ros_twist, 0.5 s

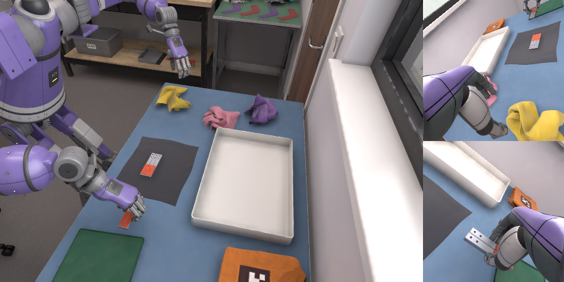R 480 -347 66, 2 0 -100, 100 5 2, 23, tips 16 30 124, 20 68 125, 4 68 125, -13 67 122. L 420 268 172, 0 0 -100, -71 70 0, 60, tips 15 -9 125, 21 -84 125, 4 -84 125, -12 -85 122. Base. Camera 790 -712 762, -15 71 -69, 97 24 3

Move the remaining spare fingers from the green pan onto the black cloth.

right_twist: {linear: {x: -0.028, y: 0.146, z: 0.000}, angular: {x: 0.00, y: 0.00, z: -0.06}}
right_gripper: {position: 0.008}
right_thumb: {thumb_x: 0.000, thumb_y: 0.000, thumb_z: 0.000}
right_index: {index_x: 0.000, index_y: 0.000, index_z: 0.000}
right_middle: {middle_x: 0.000, middle_y: 0.000, middle_z: 0.000}
right_ring: {ring_x: 0.000, ring_y: 0.002, ring_z: 0.000}
left_twist: {linear: {x: 0.000, y: 0.000, z: 0.000}, angular: {x: 0.00, y: 0.00, z: 0.00}}
left_gripper: {position: 0.060}
left_thumb: {thumb_x: 0.000, thumb_y: 0.000, thumb_z: 0.000}
left_index: {index_x: 0.000, index_y: 0.000, index_z: 0.000}
left_middle: {middle_x: 0.000, middle_y: 0.000, middle_z: 0.000}
left_ring: {ring_x: 0.000, ring_y: 0.000, ring_z: 0.000}
cmd_vel: {linear: {x: 0.000, y: 0.000}, angular: {z: 0.000}}
